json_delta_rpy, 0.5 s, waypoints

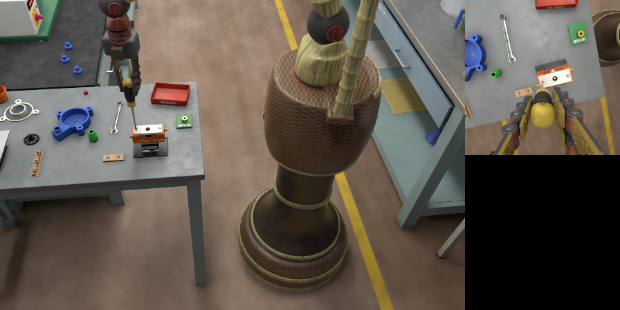R 623 191 1124, 2 -1 -100, -100 1 -2, 31. Base. Camera 232 1213 1974, 5 -67 -74, -100 -9 2

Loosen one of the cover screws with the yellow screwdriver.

{"arm": {"position": {"x": 3.7, "y": 3.0, "z": -3.8}, "rotation": {"roll": -1.4, "pitch": 0.4, "yaw": 66.4}, "grip": 0.00}, "base": {"forward": 0.0, "left": -0.1, "turn_left": 0.0}}
